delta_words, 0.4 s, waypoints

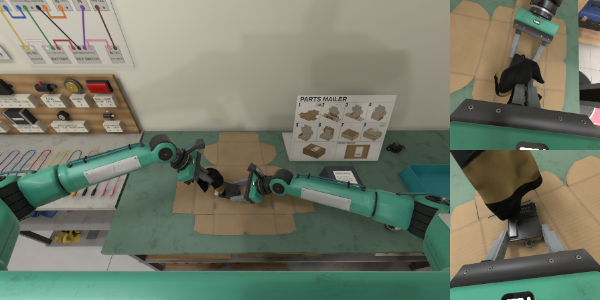R 45 711 374, -72 67 19, 26 -1 97, 63. L -56 600 367, 62 79 -1, 0 -1 -100, 3. Base. Head 0 50. Camera 739, 0 77 64, 100 0 0

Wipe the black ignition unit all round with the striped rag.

R right 0 tipaway 0 close 10 L right 0 tipaway 0 close 1 B500500500
